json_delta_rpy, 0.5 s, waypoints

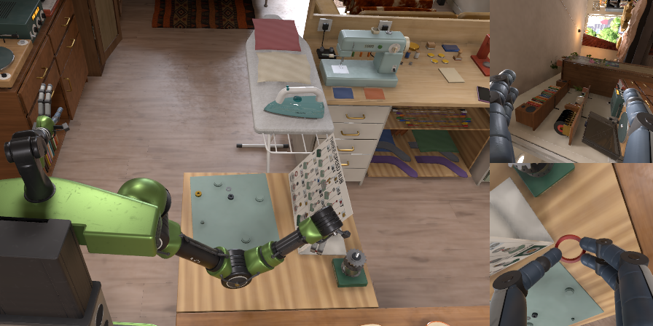R 250 -759 934, 0 1 -100, -94 35 0, 22, tips 0 -20 145, 12 19 146, -12 19 147. L 643 220 1176, 95 0 32, 32 0 -95, 126, tips 0 75 145, 12 -74 147, -12 -74 147. Base. Camera -622 -440 2203, 70 -3 -71, 3 -100 7

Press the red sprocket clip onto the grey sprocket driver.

{"right": {"position": {"x": -2.1, "y": -137.4, "z": 5.2}, "rotation": {"roll": -0.5, "pitch": -0.1, "yaw": -4.1}, "grip": 0.05, "thumb": {"thumb_x": 0.0, "thumb_y": 6.1, "thumb_z": -1.8}, "index": {"index_x": 0.0, "index_y": -4.9, "index_z": -1.7}, "middle": {"middle_x": 0.0, "middle_y": -5.7, "middle_z": -1.7}}, "left": {"position": {"x": 0.1, "y": 0.1, "z": -0.1}, "rotation": {"roll": -0.1, "pitch": 0.0, "yaw": 0.0}}, "base": {"forward": -0.1, "left": -0.2, "turn_left": 0.0}}
